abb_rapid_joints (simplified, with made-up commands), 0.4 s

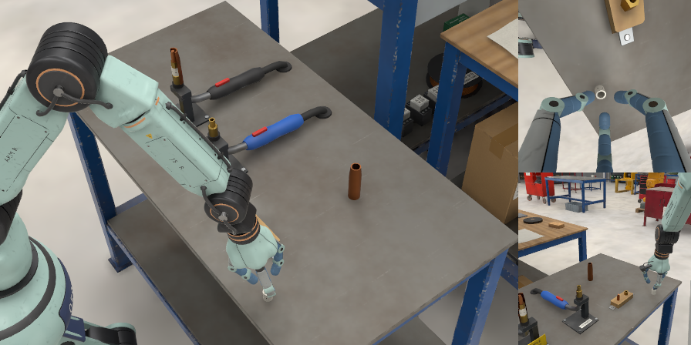R joints 14 22 117 8 20 3, 444 -117 860, 20 -4 -98, 89 -41 20, 34, tips 0 -25 147, 22 12 147, -22 12 147. Torso joints 233. Base. Camera 323 -964 2081, 10 67 -73, 98 -19 -5
MoveAbsJ [14.4,21.5,117.0,8.4,20.3,2.7], v10, fine, tool0;
g_MoveTo 34.0;
Set_thumb [0.0,-25.3,146.8];
Set_index [21.5,12.4,146.5];
Set_middle [-21.6,12.4,146.5];
Set_torso [233.2];
Set_base [0.0,0.0,0.0];

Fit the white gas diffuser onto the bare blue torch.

MoveAbsJ [14.6,21.5,117.1,7.6,19.8,3.7], v20, fine, tool0;
g_MoveTo 34.3;
Set_index [22.2,12.8,146.8];
Set_middle [-21.2,12.8,146.8];
Set_base [-0.1,0.0,0.0];
